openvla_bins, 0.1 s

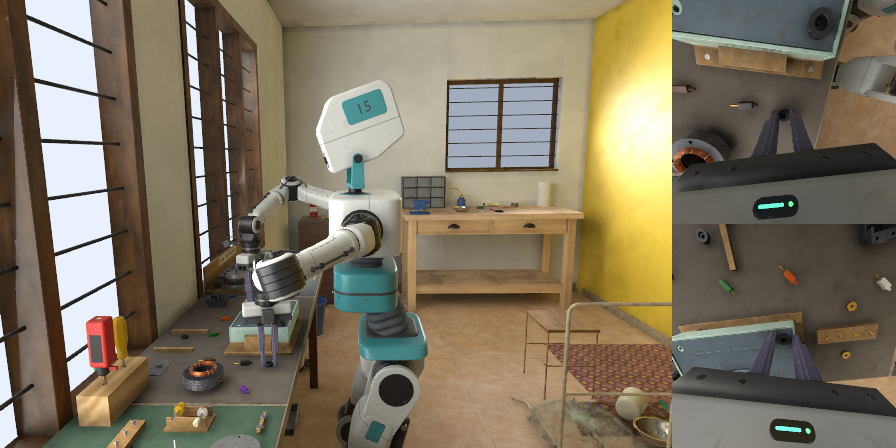R -286 258 1537, 2 99 15, 29 -15 94, 30. L -184 376 1224, 2 99 15, 97 -5 22, 20. Base. Camera 576, -2 -99 -15

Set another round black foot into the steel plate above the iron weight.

128 122 129 128 132 129 53 126 120 129 128 125 127 1 128 128 128
